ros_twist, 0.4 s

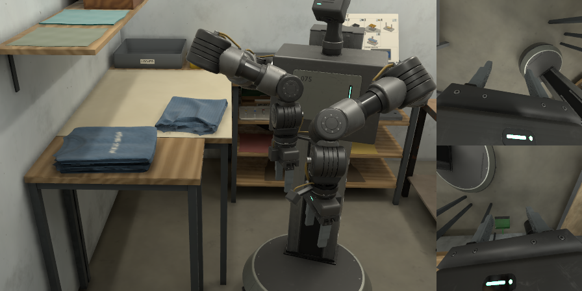R 398 -69 101, 6 4 -100, 86 51 7, 69. L 606 54 102, -6 -4 -100, -86 -51 7, 70. Base. Camera 1549 111 803, -85 -28 -45, -32 95 0

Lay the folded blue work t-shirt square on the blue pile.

right_twist: {linear: {x: 0.000, y: 0.000, z: 0.000}, angular: {x: 0.00, y: 0.00, z: 0.00}}
right_gripper: {position: 0.069}
left_twist: {linear: {x: 0.000, y: 0.000, z: 0.000}, angular: {x: 0.00, y: 0.00, z: 0.00}}
left_gripper: {position: 0.070}
cmd_vel: {linear: {x: 0.183, y: -0.017}, angular: {z: -0.470}}
